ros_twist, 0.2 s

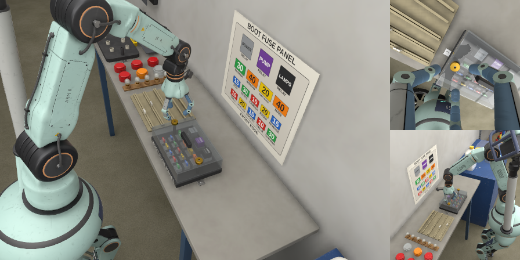R 410 141 1019, 1 0 -100, 1 -100 0, 59, tips 0 -38 146, 33 18 146, -31 19 146. Base. Camera 44 -647 1753, 37 63 -69, 89 -44 7

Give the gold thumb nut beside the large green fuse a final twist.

twist: {linear: {x: -0.033, y: -0.001, z: 0.208}, angular: {x: 0.00, y: 0.00, z: 0.00}}
gripper: {position: 0.059}
thumb: {thumb_x: 0.000, thumb_y: 0.000, thumb_z: 0.000}
index: {index_x: 0.000, index_y: 0.000, index_z: 0.000}
middle: {middle_x: 0.000, middle_y: 0.000, middle_z: 0.000}
cmd_vel: {linear: {x: 0.000, y: 0.000}, angular: {z: 0.00}}
